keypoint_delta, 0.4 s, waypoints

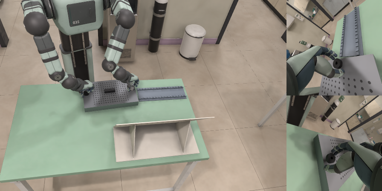R -209 990 818, 1 100 0, 62 -1 78, 45, tips 12 10 105, 20 68 105, 6 68 105, -8 34 55. L 42 990 881, 1 100 0, -62 1 -78, 44, tips 13 -11 104, 20 -68 105, 5 -68 105, -8 -34 55. Base. Camera 1048, 8 77 64, 99 -11 0

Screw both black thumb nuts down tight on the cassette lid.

R500499501508500499489501501t500500500i500500500m500500500r500500500 L499500500507499497493499506t500500500i500500500m500499500r500500500 B500500500
